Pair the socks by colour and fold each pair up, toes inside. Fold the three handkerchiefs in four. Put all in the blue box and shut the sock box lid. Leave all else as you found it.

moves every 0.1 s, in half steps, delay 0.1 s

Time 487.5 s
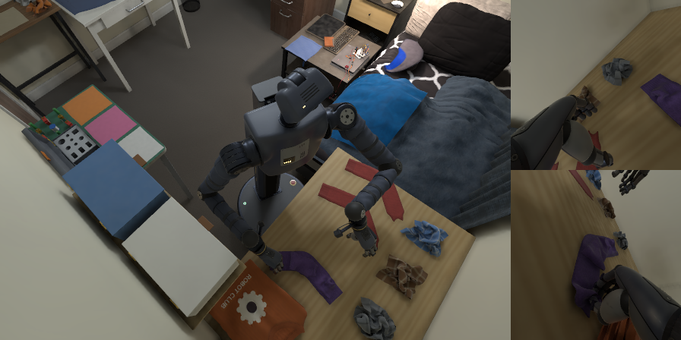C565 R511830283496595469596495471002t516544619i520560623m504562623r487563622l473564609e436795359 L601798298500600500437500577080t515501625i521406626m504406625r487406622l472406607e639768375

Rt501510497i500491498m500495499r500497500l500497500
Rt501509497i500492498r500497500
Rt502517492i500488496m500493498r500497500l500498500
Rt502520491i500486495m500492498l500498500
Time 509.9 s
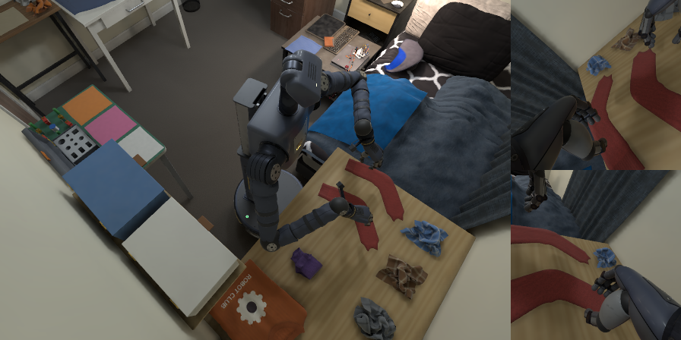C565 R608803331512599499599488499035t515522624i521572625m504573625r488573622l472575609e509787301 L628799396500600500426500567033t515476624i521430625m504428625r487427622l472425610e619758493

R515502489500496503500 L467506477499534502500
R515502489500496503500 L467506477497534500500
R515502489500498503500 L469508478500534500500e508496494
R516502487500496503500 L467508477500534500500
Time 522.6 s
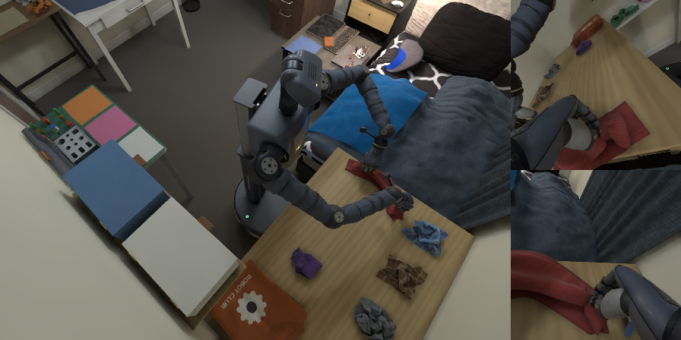C565 R664824353502600500599498514000t515546622i516559626m503552624r488549622l473552609e567759318 L633824404499600499546502589000t515454621i516441626m504445625r487449622l473447610e620753495

R494518498 L494518498
R497516497 L497514497e503500497
L498508499
R498502499
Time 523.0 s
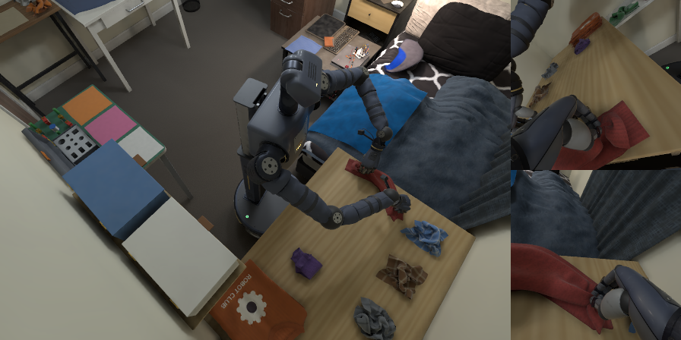C565 R663827353502600500599498514000t515546622i516559626m503552624r488549622l473552609e567761318 L632827403499600499546502589000t515454621i516441626m504445625r487449622l473447610e620754494

hold
hold
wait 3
Rt503517492i503484494m501499499r499505501l499504501 Lt503484493i504516494m501502498r500496501l499496500
Rt501495500i503500498m501512501r499511501l498515501 Lt501506500i504498499m500490500r499486501l499490501
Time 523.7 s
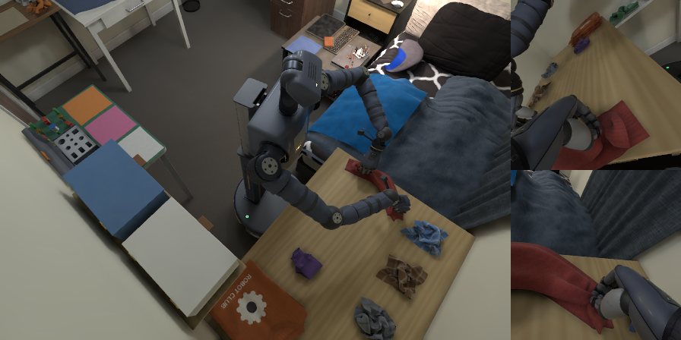C565 R663827353502600500599498514000t515546622i517559626m503552624r488550622l473552609e567761318 L632827403499600499546502589000t515454621i517441626m504445625r487449622l473447610e621753494

Rt500475503i503514500m501518501r500521500l499522500 Lt499526503i503486499m500484500r500476500l499477500
Rt499470503i502516500m500522501r500522499 Lt498530503i501484499m500480501l500480500
Rt499476501i502516500m500515500l501510500 Li501485500r501489499l501487499
Rt500490500i501507500r500508500l501507499 Lt499509500r500495499l501494499
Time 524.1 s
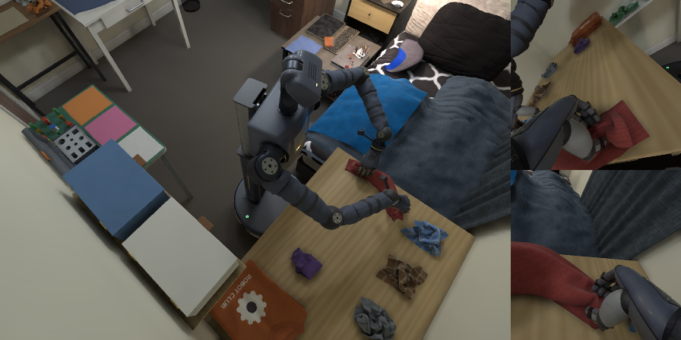C565 R663827353502600500599498514036t515522625i520573626m504573625r487573622l471573610e567761318 L632828403499600499546502589037t515479624i521427625m504427625r487426622l472424610e621753494

Rt500498500m500502500 Li500498500
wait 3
R500500500
hold
hold
R500502500
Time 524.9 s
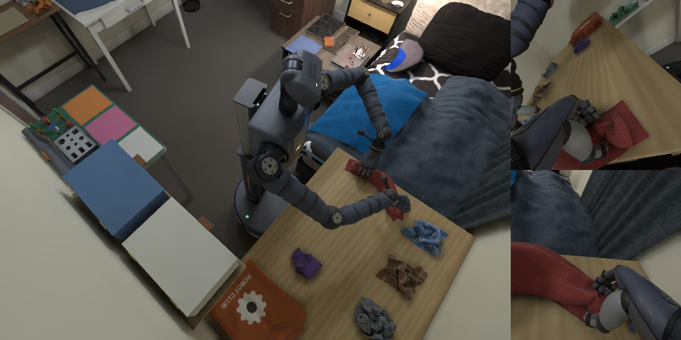C565 R663827353502600500599498514045t515517625i521577626m504577625r487577622l472579609e567761318 L632827403499600499546502589046t515484624i521423625m504423625r487423621l472421609e621753494

L498502499
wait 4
R500500500
hold
hold
R500488500 L500488500
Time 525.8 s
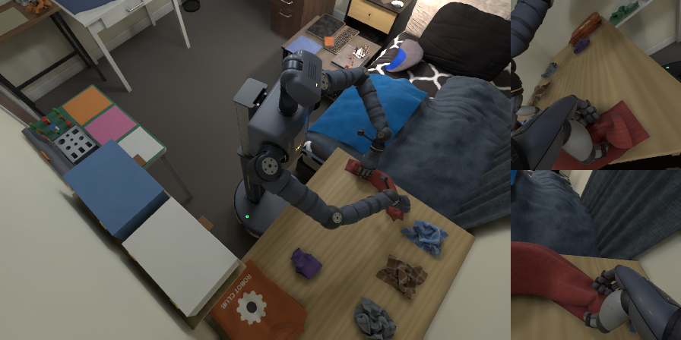C565 R663828353502600500599498514045t515517625i521577626m504577625r487577622l472579609e567761318 L631828403499600499546502589046t515484624i521423625m504423625r487423621l472421609e621754494

R500470500 L500470500
R498456499 L500456500
R497452500 L499452502
R497454497e503474481 L500456500500492500500
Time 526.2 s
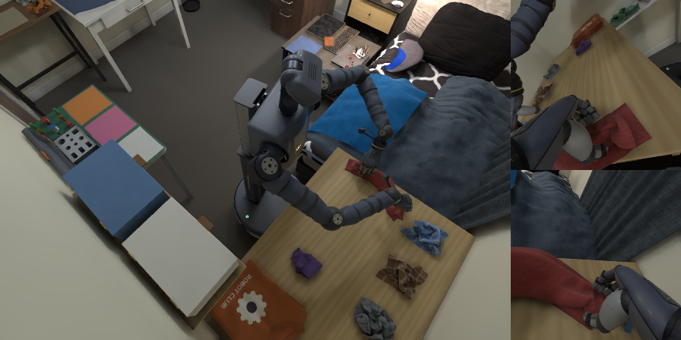C565 R663822353502600500599498514045t515517625i521577626m504577625r487578622l472579609e567759316 L632822403499600499546502589046t515484624i521423625m504423625r487423621l472421609e621751495

R495458496499498502500 L503462497500484500500
R488460490 L505466494500478500500
R477462480502496501500 L508466491500474500500
R468462470502496501500 L509466487502474501500
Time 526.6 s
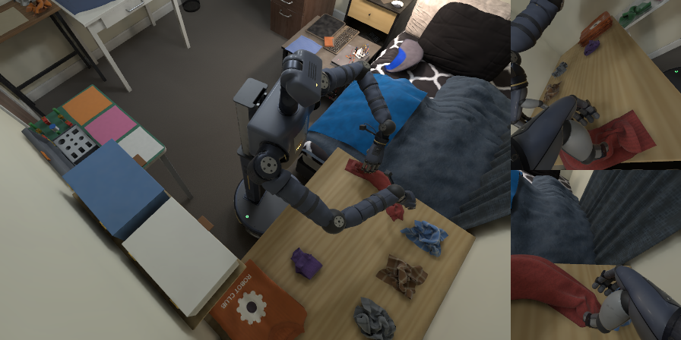C565 R662813352502600500599499515045t515517625i521577626m504577625r487578622l472579609e566754311 L632813403500600499536501593046t515484624i521423625m504423625r487423621l472421609e620747498

R459464462 L514468483502474501500
R450468454499498502500 L520472480500474500500
R444474449499496502500 L522476477500474500500
R439478445502496501500e444484439 L522482474500474500500
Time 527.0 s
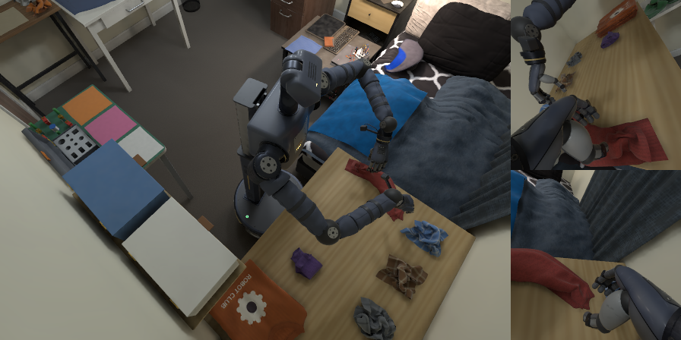C565 R653805344501600500599499517045t515517625i521577626m504577625r487578622l472579609e559751300 L636807399500600499516501599046t515484624i521423625m504423625r487423621l472421609e621745498

R436484442 L524486476501476498500
R436486442500498503500 L524490476501480498500
R439490445500496503500 L524492476500480500500
R447496452 L521496479500484500500e512498484
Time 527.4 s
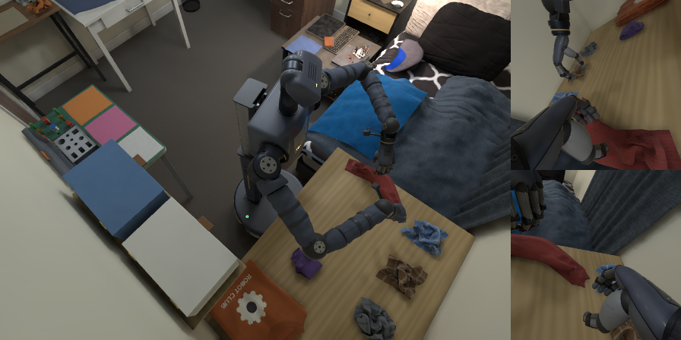C565 R639801331501600500598499519045t515517625i521577626m504577625r487578622l472579609e545749287 L641803394500600500498500600046t515484624i521423625m504423625r487423621l472421609e623746495

R453498460 L517498483500486500500
R471500475 L509498489
R489500491
L502500501
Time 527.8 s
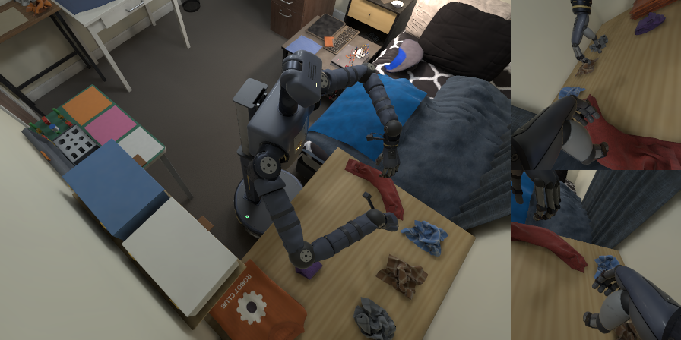C565 R629800322500600500598500520045t515517625i521577626m504577625r487578622l472579609e534747281 L644802390499600500488500599046t515484624i521423625m504423625r487423621l472420609e625746491

hold
L500500500
hold
R498500499 L501500493t500498500r500503500l500503500
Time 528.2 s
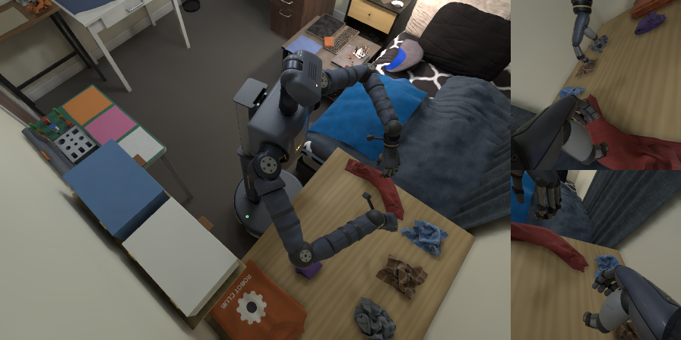C565 R630800322500600500598500520045t515517625i521577626m504577625r487578622l472579609e534747281 L645803390500600500488500599046t515484624i521423625m504423625r487423621l472421609e625746491

R497500495 L510500477501500498500t501489499i500505500m500502500
R494500489 L518502460503502500500t500498500i500501500m500501500r500502500l500502500
R489500485 L523504449t501489498i500506499m500504499
R487500484500498500500 L524506441503502500500t500503501i500499500m500502500
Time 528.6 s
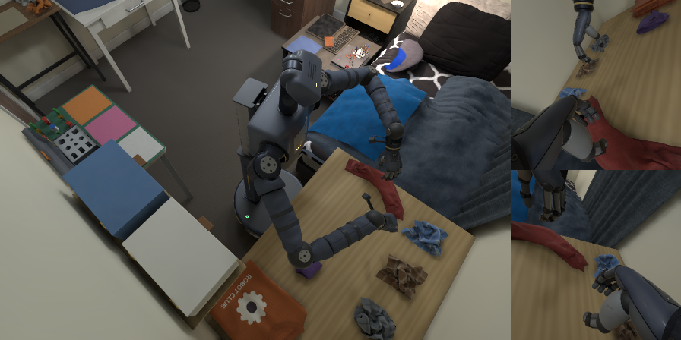C565 R629800321500600500598500520045t515517625i521577626m504577625r487578622l472579609e532747280 L647803384500600501489499599038t515478624i521426625m504424625r487425621l472423609e629748483

R486500485 L526506436501504498500i500499501
R486500483 L528510434501504498500i500498501
R486500483 L529514435503504500500
R486500483 L529516435503504500500
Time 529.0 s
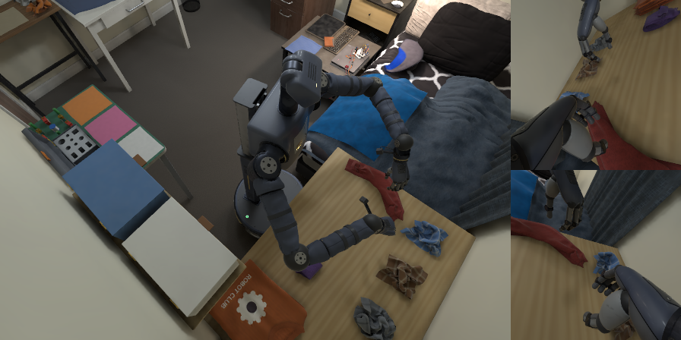C565 R626800317500600500598500521045t515517625i521577626m504577625r487578622l472579609e529747278 L653805370500600503492497600039t515480625i521426626m504426625r487425621l472423609e633751467

R486500483 L525520437503504500500
R487500484 L524524441501504498500
R487500484e485490493 L522526447501504498500
R488500487 L519528453501504498500
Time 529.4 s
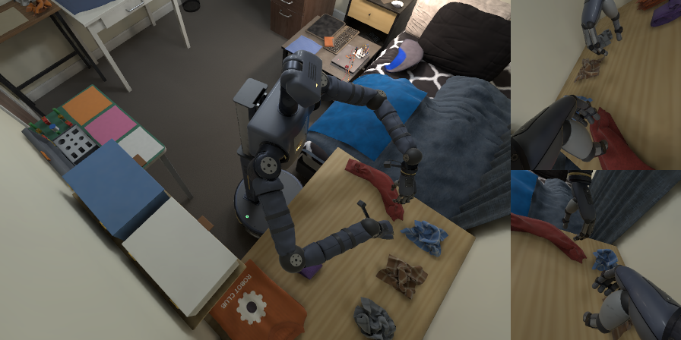C565 R623800314500600500598500521045t515517625i521577626m504577625r487578622l472579609e526746277 L658809358499600505495495600039t515480625i521426626m504426625r487425621l472423609e633753455

R489498488 L517530459503504500500
R489500488 L513532466503504500500
R492500488 L509536471
R492500491 L507542477
